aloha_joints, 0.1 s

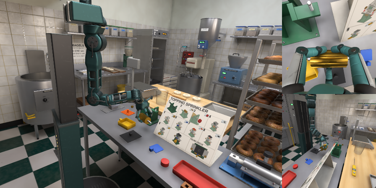R joints 39 -8 115 50 -86 84, 406 -126 110, 41 -12 -90, -56 -82 -15, 38, tips 0 -16 146, 13 8 146, -45 26 153. Torso joints 837. Base. Camera -254 -925 634, 56 76 -32, 82 -57 6
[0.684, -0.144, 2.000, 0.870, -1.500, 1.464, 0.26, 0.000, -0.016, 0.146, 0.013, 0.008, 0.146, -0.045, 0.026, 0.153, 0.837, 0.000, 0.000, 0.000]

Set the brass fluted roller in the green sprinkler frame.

[0.686, -0.144, 2.006, 0.870, -1.506, 1.468, 0.16, -0.001, -0.009, 0.142, -0.007, 0.007, 0.137, 0.002, -0.001, 0.132, 0.837, 0.000, 0.000, 0.080]
